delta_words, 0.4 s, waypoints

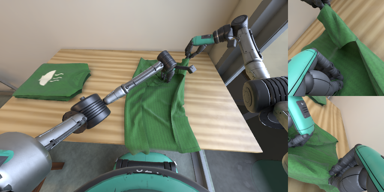R 260 335 514, -20 97 13, -92 -24 31, 0, tips 15 38 125, 22 51 126, 4 49 126, -12 47 122, -28 49 110. L 145 426 414, 3 100 -2, -38 0 -93, 0, tips 15 -39 125, 21 -50 126, 3 -49 126, -13 -47 122, -28 -49 109. Base. Head 3 46. Camera 1248, -1 82 57, 100 1 0

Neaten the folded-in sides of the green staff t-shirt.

R right 0t506545474i496473486m501487492r500500500l500500500 L left 3 up 7 away 2t502485495i499508497m501505498r500499500l500500500 B500500500
